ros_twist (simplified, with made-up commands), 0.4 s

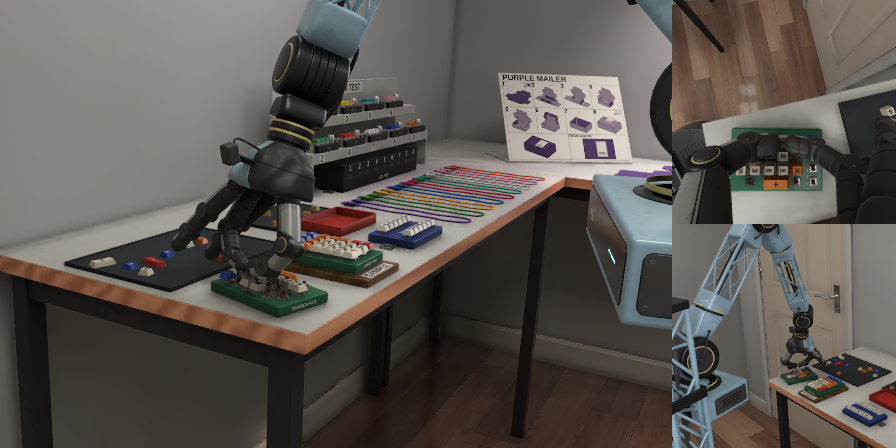R 607 6 38, 20 32 -93, 85 -53 1, 3, tips 0 -16 158, 30 117 163, 0 11 160, -30 117 163. Camera 286 900 340, 21 -95 -24, -97 -23 4

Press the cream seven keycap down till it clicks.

twist: {linear: {x: 0.006, y: -0.001, z: -0.011}, angular: {x: 0.02, y: 0.02, z: 0.00}}
gripper: {position: 0.000}
thumb: {thumb_x: 0.000, thumb_y: 0.001, thumb_z: -0.003}
index: {index_x: 0.000, index_y: 0.000, index_z: 0.000}
middle: {middle_x: 0.000, middle_y: -0.005, middle_z: -0.002}
ring: {ring_x: 0.000, ring_y: 0.000, ring_z: 0.000}
